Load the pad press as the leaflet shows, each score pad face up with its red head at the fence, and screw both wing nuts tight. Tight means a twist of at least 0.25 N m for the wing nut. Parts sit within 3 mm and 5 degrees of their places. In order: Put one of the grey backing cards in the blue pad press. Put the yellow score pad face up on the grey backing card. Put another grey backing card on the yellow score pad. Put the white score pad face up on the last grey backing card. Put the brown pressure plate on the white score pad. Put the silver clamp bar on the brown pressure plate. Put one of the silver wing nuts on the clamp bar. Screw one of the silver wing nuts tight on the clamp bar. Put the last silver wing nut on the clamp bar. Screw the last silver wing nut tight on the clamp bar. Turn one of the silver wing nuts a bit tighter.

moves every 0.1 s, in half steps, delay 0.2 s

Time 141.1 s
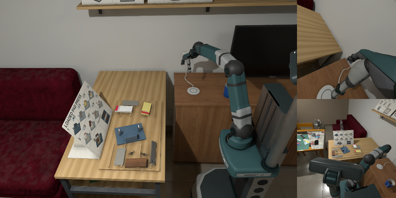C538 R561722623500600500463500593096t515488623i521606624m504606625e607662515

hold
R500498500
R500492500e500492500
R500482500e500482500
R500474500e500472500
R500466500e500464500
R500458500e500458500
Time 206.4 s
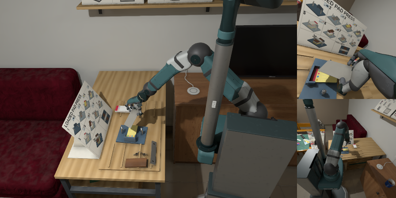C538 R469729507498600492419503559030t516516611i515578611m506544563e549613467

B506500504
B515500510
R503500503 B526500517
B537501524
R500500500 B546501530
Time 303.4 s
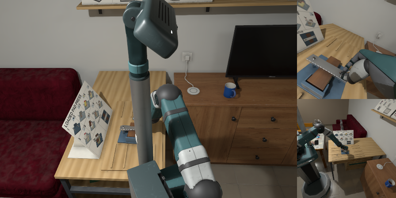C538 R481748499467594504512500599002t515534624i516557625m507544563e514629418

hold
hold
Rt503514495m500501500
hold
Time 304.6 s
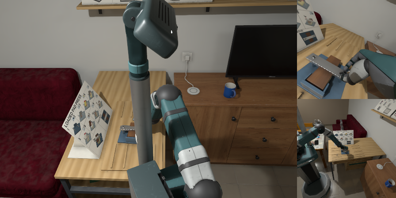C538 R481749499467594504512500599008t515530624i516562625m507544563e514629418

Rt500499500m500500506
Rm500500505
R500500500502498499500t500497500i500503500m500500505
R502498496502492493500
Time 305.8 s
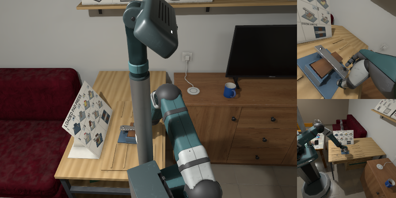C538 R482749495485599505486493599035t515512624i515582625m507543574e513627417

hold
hold
hold
R510500496
R519500491500502500500
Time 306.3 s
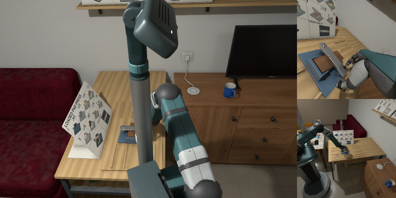C538 R483749494488599506481492598039t514509624i515584625m507543574e513627416

R521500482500504500500
R520500474
R515500474
R509500474500500500500i500496500
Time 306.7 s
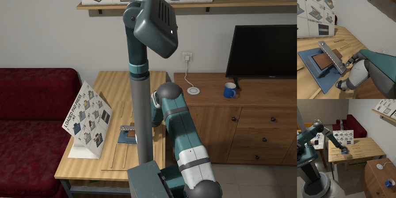C538 R486749492488599507483491598041t514509624i515587625m507543574e515625416

R500500476i500495500
R493500477500498500500i500494500
R486500483500496500500i500493500
R481500487500496500500i501493500
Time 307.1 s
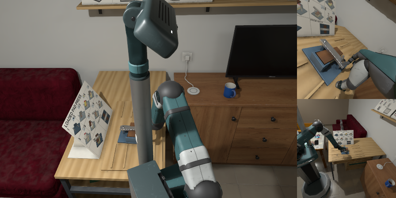C538 R487749487488599507483491598042t515509624i515588625m507543574e515623414

R476500494500494500500
R472500501
R471500507500496500500
R474500512500496500500i502499500
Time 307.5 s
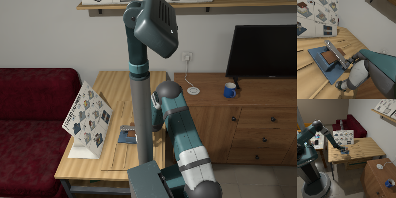C538 R484749485488599507480491598039t515509624i514583625m507543574e513623414

R476500518i502501500
R482500521i501504500
R491500524i501505501
R498500523i500507501
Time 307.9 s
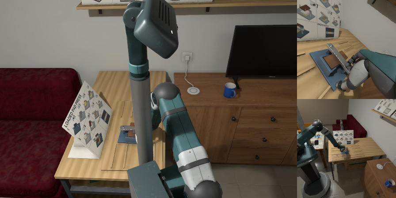C538 R480749488488599506478491597037t515509624i516578625m507543574e511624414

R507500520500502500500
R514500517500504500500i499506500
R520500511500504500500
R524500506500504500500i499505499
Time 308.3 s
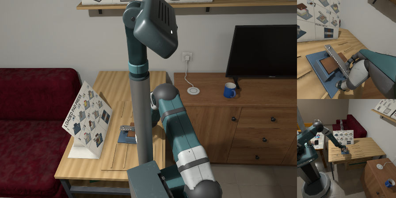C538 R479749493488599506479491597039t515509624i516582626m507543574e512627416

R526500499500504500500
R527500492500504500500i498503499
R525500486500504500500
R521500482
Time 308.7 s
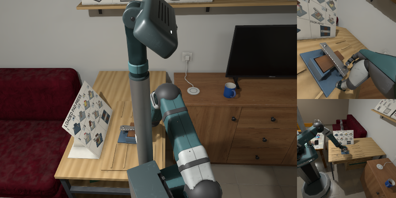C538 R483749493488599507481491598041t515509624i516586625m507543574e513626416

R517500477i498497500
R513498475i498495500
R505500475i499493500
R496502477500498500500i500492501
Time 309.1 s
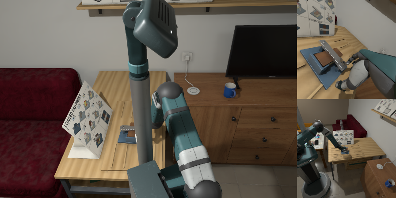C538 R487749490488599507483491598043t515509624i515591625m507543574e515624416

R487500482500496500500i501492501
R481500487i501492501
R476500494500496500500i502493500
R473500500499494498500i502494500
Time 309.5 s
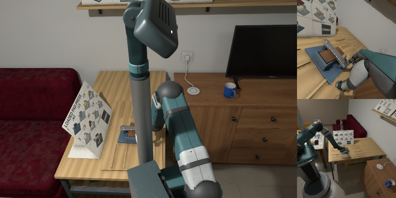C538 R486749486488599507482491598041t515509624i513586625m507543574e514623414

R471500504
R472500511500496500500
R476500518i502501501
R482500521i502504501
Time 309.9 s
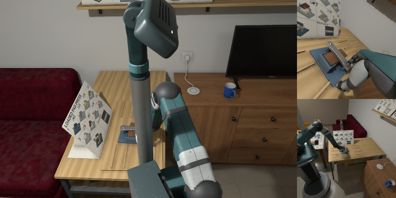C538 R482749486488599506479492597037t515509624i514579625m507543574e512623414

R490500522i502506500
R498500523i501506500
R506500522500502500500i500507500
R513500518500504500500i499507500
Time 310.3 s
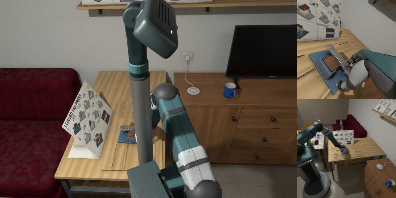C538 R479749490488599506478491597037t515509624i516579626m507543574e511626415

R519500510500504500500
R524500506500504500500i498505499
R526500499500504500500
R524500495500504500500
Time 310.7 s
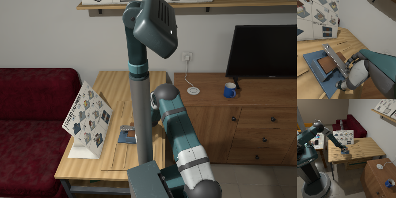C538 R481749493488599506480491598040t515509624i517585626m507543574e513627416

R517500496
Ri498499500
Ri498498500
Ri498497500
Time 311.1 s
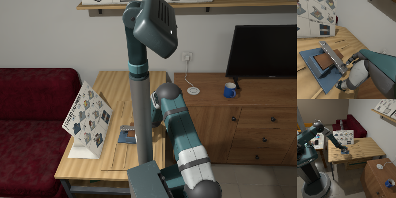C538 R485750493488599506482491598042t515509624i516589625m507543574e514626416

Ri498496500
Ri499496500
Ri499496500
Ri499496500
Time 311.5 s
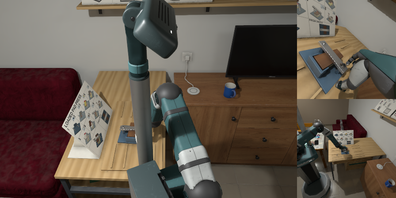C538 R485750493488599507482491598041t515509624i514587625m507543574e514626416

R509500495500502500500i500496500
R515500487i500495500
R517500480500502500500
R513500475
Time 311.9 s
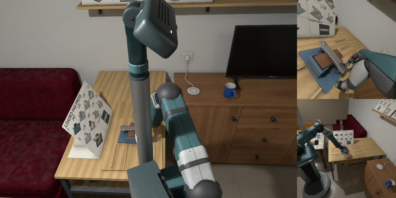C538 R485750493488599507482491598041t515509624i514586625m507543574e514626416

R507500475i500495500
R499500474
R492500478500498500500i501494500
R484500485500496500500
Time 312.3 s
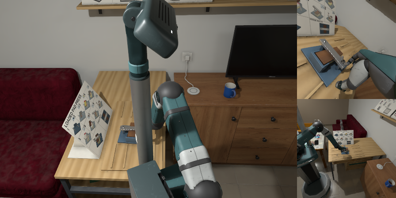C538 R488750488488599507483491598041t515509624i514586625m507543574e515623415

R480500489500496500500
R475500495500496500500
R473500502500494500500
R473500508i502499501
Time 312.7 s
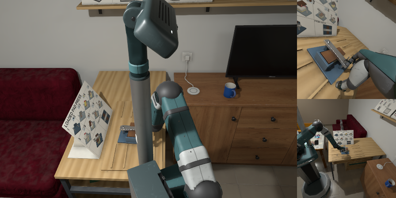C538 R485750485488599507481491598039t515509624i514582625m507543574e514623414

R475500514500496500500i502501501
R479500518i502503501
R486500523i501505500
R494500524500500500500i501506500
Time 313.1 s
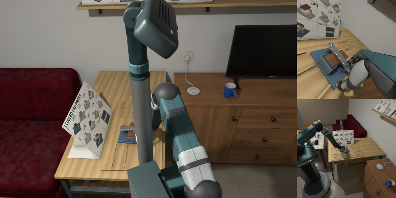C538 R480750487488599506478491597037t515509624i515578626m507543574e512624414

R501500523500502500500i500507500
R509500519
R516500515500504500500i499506499
R522500510500504500500
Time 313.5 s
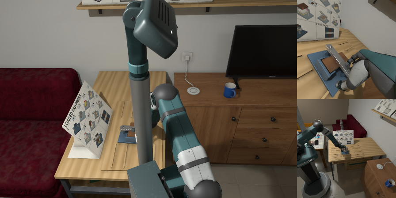C538 R479750491488599506478491597038t515509624i517581626m507543574e511627416

R525500505500504500500i498504499
R526500496500504500500
R526498490500504500500i498501500
R524500485500504500500
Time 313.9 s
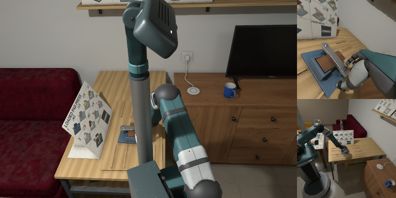C538 R482750494488599506481491598041t515509624i517586625m507543574e513627417

R521500482i498498500
R517500477500502500500i498496500
R510500475i498494500
R502500475500500500500i499493500
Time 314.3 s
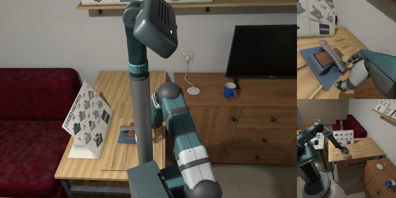C538 R487750490488599507483491598043t515509624i515590625m507543574e515625416

R492500478500498500500i500492500
R486500483500496500500i501492500
R480502489499496498500i502492500
R476500494500496500500
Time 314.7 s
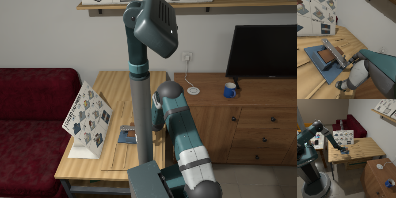C538 R487750487488599507482491598042t515509624i513588625m507543574e515623415

R473500500500496500500i502495501
R471500507500496500500i502497501
R474500512500496500500i503499501
R477500520i502502500
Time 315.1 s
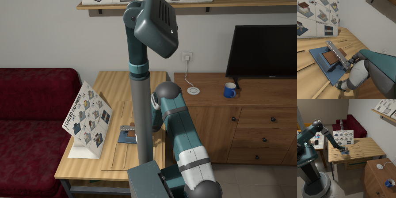C538 R482750486488599506479491597038t515509624i514580625m507543574e512624414

R484500522i502504500
R491500524i501506500
R498500523i500507500
R509502519500502500500i500508500
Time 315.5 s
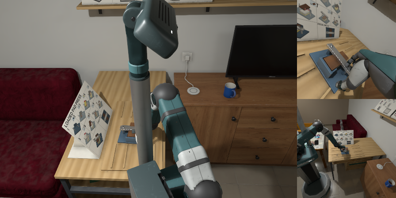C538 R479750489488599506478491597037t515509624i516578625m507543574e511626415

R516500515500504500500i499507500
R522500510500504500500i499506500
R525500505500504500500i498504500
R526500499500504500500
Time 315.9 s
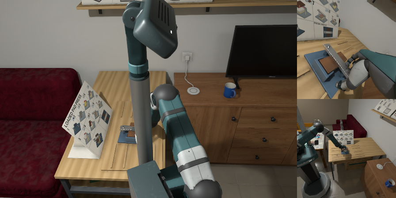C538 R480750493488599506479491597039t515509624i517584626m507543574e512627416

R521498497500504500500
R513498497i498500499
hold
Ri498498499
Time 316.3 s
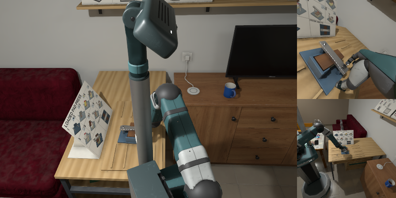C538 R484750493488599507482491598042t515509624i516588626m507543574e514627417

Ri498497500
Ri498496500
hold
Ri499496500
